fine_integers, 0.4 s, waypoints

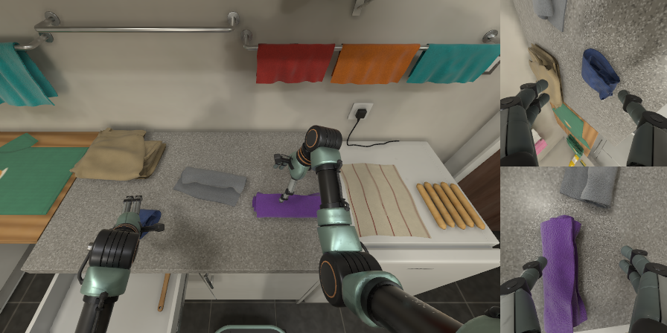R 574 -104 250, 11 35 -93, 99 1 12, 110, tips 0 -64 146, 12 63 147, -12 63 147. L 425 336 263, 61 32 -72, -76 0 -65, 104, tips 0 61 146, 12 -60 146, -12 -60 147. Base. Head 0 50. Camera 129 1 868, 64 0 -77, 0 -100 0
57362,-10377,24970,-20410,-21035,-5040,10979,0,-6432,14589,1152,6261,14700,-1151,6253,14698,42530,33582,26332,-17979,15913,-3420,10380,0,6094,14570,1151,-5979,14636,-1152,-6013,14698,0,0,0,-3,8793

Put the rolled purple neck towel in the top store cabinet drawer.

54804,-12452,25006,-21020,-21200,-3590,11013,0,-6396,14579,1152,6300,14692,-1152,6291,14690,54447,22961,27671,-19821,20154,-2998,10422,0,6115,14565,1152,-5979,14668,-1151,-6045,14692,5,1,3,-1,8794
